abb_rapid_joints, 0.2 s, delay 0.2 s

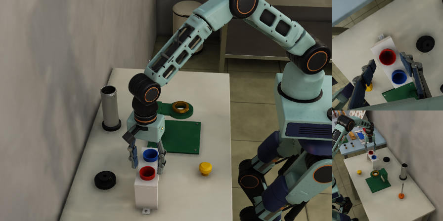R joints -24 45 14 82 -12 54 -36, 515 318 152, 0 0 -100, 97 -22 0, 70. Torso joints 364. Base. Camera 363 1309 1133, 7 -79 -61, -100 -9 0
MoveAbsJ [-24.4,45.3,13.8,81.7,-12.0,54.4,-35.8], vmax, fine, tool0;
g_MoveTo 69.8;
Set_torso [364.0];
Set_base [0.0,0.0,0.0];

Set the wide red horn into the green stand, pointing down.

MoveAbsJ [-25.0,47.1,13.2,82.0,-12.8,52.2,-35.1], vmax, fine, tool0;
Set_base [0.0,-0.1,0.0];
